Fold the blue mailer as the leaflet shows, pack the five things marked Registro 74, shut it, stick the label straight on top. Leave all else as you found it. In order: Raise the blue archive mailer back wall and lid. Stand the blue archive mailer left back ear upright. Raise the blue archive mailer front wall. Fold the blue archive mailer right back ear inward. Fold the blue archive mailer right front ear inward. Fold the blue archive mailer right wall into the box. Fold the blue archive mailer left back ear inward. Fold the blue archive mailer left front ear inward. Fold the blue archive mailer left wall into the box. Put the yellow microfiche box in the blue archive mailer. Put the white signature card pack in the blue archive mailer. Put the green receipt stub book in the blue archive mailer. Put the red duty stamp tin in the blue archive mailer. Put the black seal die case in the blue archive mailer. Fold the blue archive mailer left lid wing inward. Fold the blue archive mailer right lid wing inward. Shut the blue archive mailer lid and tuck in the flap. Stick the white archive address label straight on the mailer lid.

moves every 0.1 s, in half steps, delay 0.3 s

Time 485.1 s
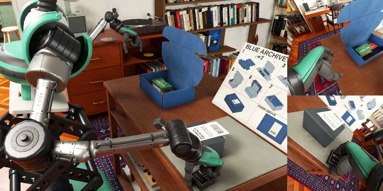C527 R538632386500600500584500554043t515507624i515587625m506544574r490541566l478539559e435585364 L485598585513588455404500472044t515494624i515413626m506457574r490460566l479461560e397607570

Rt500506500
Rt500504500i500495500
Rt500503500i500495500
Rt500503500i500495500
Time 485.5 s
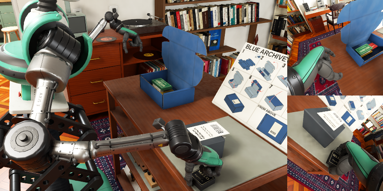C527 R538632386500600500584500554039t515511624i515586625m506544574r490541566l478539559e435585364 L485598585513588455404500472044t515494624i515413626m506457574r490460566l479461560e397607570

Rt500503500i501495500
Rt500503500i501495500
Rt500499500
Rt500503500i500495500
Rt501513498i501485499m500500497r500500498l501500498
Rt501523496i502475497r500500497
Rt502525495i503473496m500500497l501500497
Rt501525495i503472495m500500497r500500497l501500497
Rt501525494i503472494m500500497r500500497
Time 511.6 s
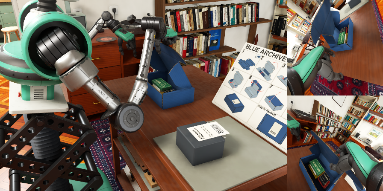C527 R517574512500591543553464577018t515523624i515570625m506543573r490540566l478539559e483606424 L479600577514599507416508554045t515494624i515413625m507456574r490460566l479461559e393607571

Ri500499499
Ri500500499
R491508496497496504500i500501500
R473526487489488510500i500502500
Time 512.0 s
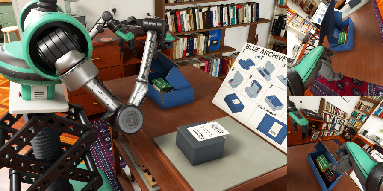C527 R514578510492592538550471582016t515523624i516565625m506544575r489540567l478539560e483606423 L479600577514599507416508554045t515494624i515413625m507456574r490460566l479461559e393607571

R460544482486482516500i500502501
R456550479484480517500i500502501
R460554482485484514500
R462558483489488510500i499501500
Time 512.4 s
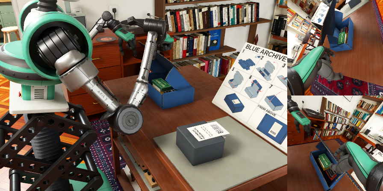C527 R511580508487593535548475584017t515524624i516567625m506544575r490540566l478539559e482606422 L479600577514599507416508554045t515494624i515413625m507456574r490460566l479461559e393607571

R466562486493492508500
R469564487494494505500
R472566489496496504500
R477568489e449520469
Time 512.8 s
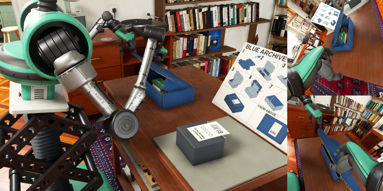C527 R503591504475594524540487591018t515524624i515570626m506544575r490540566l478539559e478609418 L479600577514599507416508554045t515494624i515413625m507456574r490460566l479461559e393607571

R482568491500498500500e448518472
R485570492
R490566494i501499500
R495558498
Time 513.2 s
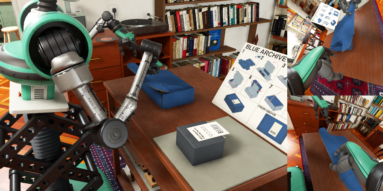C527 R497604502471594520537491592019t515524624i515571625m506544575r490540566l478539559e469613412 L479600577514599507416508554045t515494624i515413625m507456574r490460566l479461559e393607571

R500550500
R504550503
R503532501498500501500
R496498497
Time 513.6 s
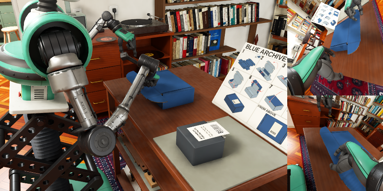C527 R495617501471594521537491593018t515524624i515570625m506544575r490540566l478539559e461615406 L479600577514599507416508554045t515494624i515413625m507456574r490460566l479461559e393607571

R496476497i499502500
hold
R500492500i498502500
Ri498502500
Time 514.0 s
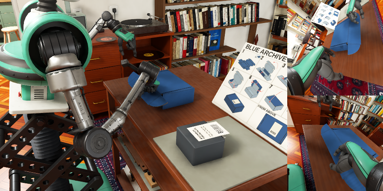C527 R495622501471594521537491593018t515524624i516569625m506544575r490540566l478539559e459615405 L479600577514599507416508554045t515494624i515413625m507456574r490460566l479461559e393607571

Ri498503500
L502500495
L515504463
Ri500503501 L531510429
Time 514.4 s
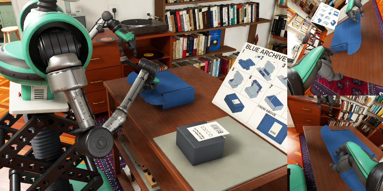C527 R495620501471594520537491593018t515523624i515569625m506544575r490540566l478539559e459615405 L479600577514599507416508554045t515494624i515413625m507456574r490460566l479461559e393607571

L541514408e528514475
L543516407e531516473
L540528413500500500500e523516471
L532540426e512516470
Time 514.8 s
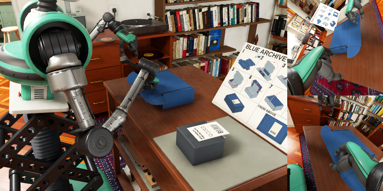C527 R495620501471594520537491593018t515523624i514570625m506544575r490540566l478539559e460615405 L482601570513599507416507554045t515494624i515413625m507456574r490460566l479461559e395608569

L520546454
R500500500 L508548480
R500488500 L500544496
R499476498 L499536498
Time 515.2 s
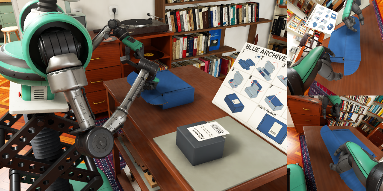C527 R495620501471594520537491593019t515523624i515570625m506544575r490540566l478539559e460615405 L490607553513599508416507554045t515494624i515413625m507456574r490460566l479461559e399611564

R499478498 L500522500
hold
Ri500499500 Li500499500
Ri500498500
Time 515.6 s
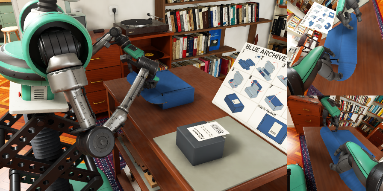C527 R495617501471594520537491593019t515523624i515572626m506544575r490540566l478539559e461614406 L491616550513599507416507554044t515494624i515413625m507456574r490460566l479461559e395613561

hold
R511492495497496495500t500494500i500504500
R530478485494492483500t500489500i500510500
R547474477490488471500t500484500i500515500
R554480473489488465500t500487500i500513500 Li501499500
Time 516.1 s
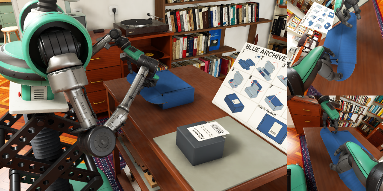C527 R494616500471594520537491593019t515523624i515571626m506544575r490540566l478539559e461614406 L491616550514599507416508554044t515494624i515413625m507456574r490460566l479461559e395614560

R556488474489488465500
R556490474489488465500
R555496475489488465500e517484485 Li500498501
R548506476491488469500
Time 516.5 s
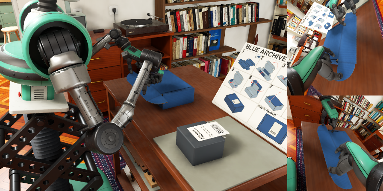C527 R503612496487598513529491595040t515509625i515585626m506544575r490540566l478539559e468611404 L491616550514599507416508554044t515494624i515413625m507456574r490460566l479461559e395614560

R536518482493492477500
R518530491496496488500
R505528497
R500516500 Li500499499
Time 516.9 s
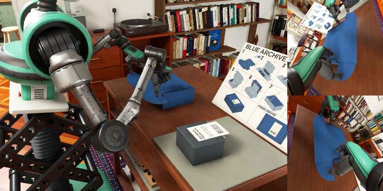C527 R515612491509599506519492598045t515506624i515588626m506544575r490540566l478539559e472607401 L491616550514599507416508554045t515494624i515412626m507456574r490460566l479461559e395613560

hold
hold
Rt500503500i500499500m500500499
R500506500500500500500m500500497r500501498l501501498 L500502500499502498500
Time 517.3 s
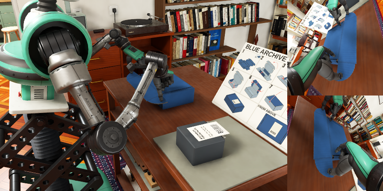C527 R517616490515599505517492598045t515506624i515588626m506544575r490540566l478539559e471607399 L491616550514599507416508554045t515494624i515412626m507456574r490460566l479461559e395613560

R499510498513496498500 L499506503494506487500i501500500
R498516496527492496500i500498500m500500497r500500497 L497512504486508476500
R497520495535492494500l500500499 L496516502480508470500
R496522497537494493500i501500500r500500499 L496518502479508468500
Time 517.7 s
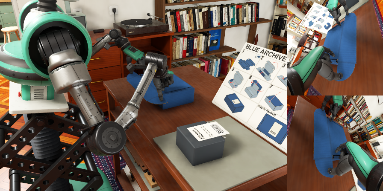C527 R517616490516598509515489598043t515508624i515587626m506544572r490541564l479540558e469607397 L491617550517598505417511555045t515494624i515411625m507456574r490460566l479461559e393614560

R499522498539496494500t500499500 L499518503477504467500i500501500e454514449
R500520500538500496500m500500501r500500501 L502518504475498468500e463514443
R502520504538508499500l500500501 L504516500474492470500i499501500e469514437
R501518506536514500500 L506516499475486472500e472510440
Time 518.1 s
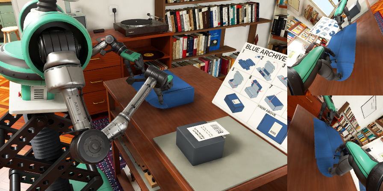C527 R517619490519593531510467594042t515509624i514587625m506544571r490540563l478540557e459609392 L491619550535593493425533557045t515494624i516411625m507456574r490460566l479461559e385616555

R499516507533522504500m500500501r500500501 L505514497475480477500e469506446
R498514510529526508500t501501500 L504512496476474483500e462498459
R495512512523532511500 L504508491477468489500e455492473
R492508511517532512500m500500501 L503504487480468496500e459492471
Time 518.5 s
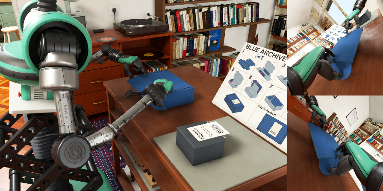C527 R517621491523582553515444581043t514507624i515587626m506544572r490540564l478540558e446611391 L492622550554582480430557544045t515495624i515412625m507456574r490460566l479461559e378618543

R490504507507524510500l501500501 L499502489487476502500e472494480
R493500504498516510500 L496498493495484507500i501500501e483496493
R493500504492510511500 L497498495497490513500t502500501e489496505
R494498501492508511500 L495496494497492513500e495498507
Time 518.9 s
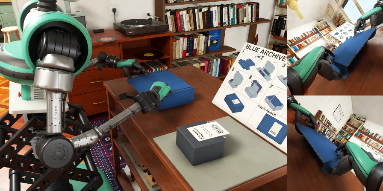C527 R517623493529575559534434567042t513508624i515588625m506544573r490540564l478540558e432614396 L493623548563575481427566521045t514494624i515412625m507456574r490460566l479461559e370617537

R496498500495506507500 L496496497500496509500t502499500e496498506
L499500498t502496500i500502500m500500499r500500499l500500499
Lt501497500m500500498r500500498l500500498
Lm500500497
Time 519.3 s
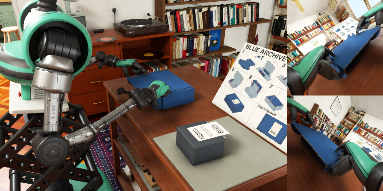C527 R515622493528579554543439567043t513508624i515589625m506544573r490540565l479539559e427615401 L492623547558579483422561514046t514495625i515411626m507456574r490460566l479461559e368616536

Lr500499498l500499498
L502500499500498500500
R501500502499502503500 L504500500498496501500m500500499
R504500503 L506500499496496500500
